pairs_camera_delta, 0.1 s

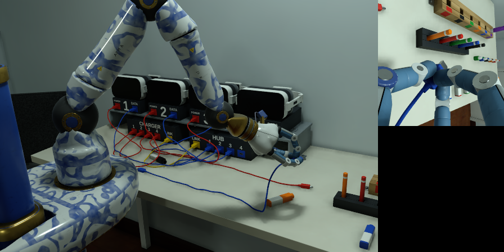R 293 81 1060, 86 44 26, 37 -17 -91, 5, tips 0 -14 145, -1 0 138, -13 10 146. Base. Camera 612, -6 -94 -33

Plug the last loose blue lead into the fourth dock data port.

position x=-23 y=-14 z=+33 rotation rx=-0.2 ry=-9.0 rz=-3.6 grip=-5 thumb thumb_x=+0 thumb_y=+13 thumb_z=-7 index index_x=-2 index_y=-1 index_z=-1 middle middle_x=+14 middle_y=-16 middle_z=-10
